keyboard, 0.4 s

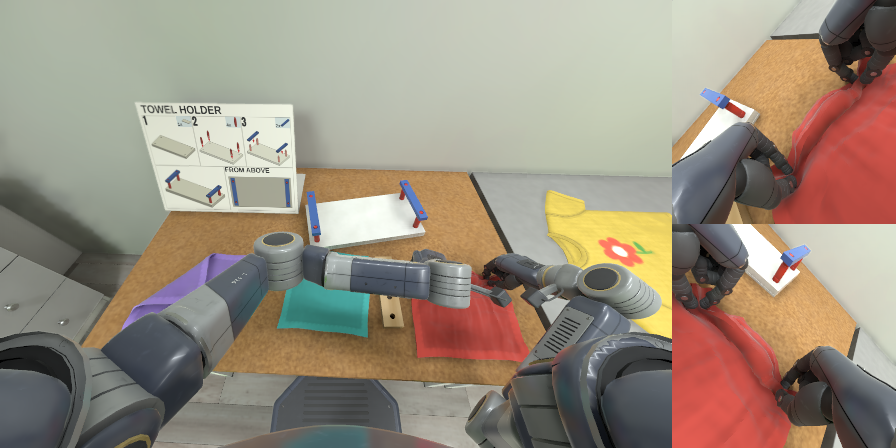R 409 559 239, 1 100 -3, -23 3 97, 0, tips 17 51 120, 16 66 125, 6 45 63, -10 43 56, -22 42 51. L 237 559 251, 0 100 -1, -35 -2 -94, 0, tips 16 -38 124, 17 -54 125, 6 -44 68, -10 -41 60, -22 -40 55. Base. Head 0 52. Camera 1375, 0 79 62, 100 0 0

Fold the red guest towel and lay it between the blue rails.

R> r6 i1 thumb -1 -5 3 index -2 6 3 L> r5 index 0 1 0 middle 0 -1 -3 ring 0 0 -1 little 0 -1 -2
